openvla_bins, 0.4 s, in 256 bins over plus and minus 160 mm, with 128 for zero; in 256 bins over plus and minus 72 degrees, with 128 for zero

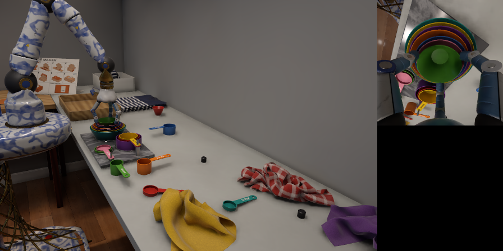R -379 -29 1260, -7 94 33, 84 -12 52, 83, tips 0 -52 147, 42 24 147, -41 24 146. Base. Camera 503, 4 -94 -33

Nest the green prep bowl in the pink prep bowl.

128 128 128 128 128 128 167 128 120 128 138 133 129 118 133 129 128 128 128
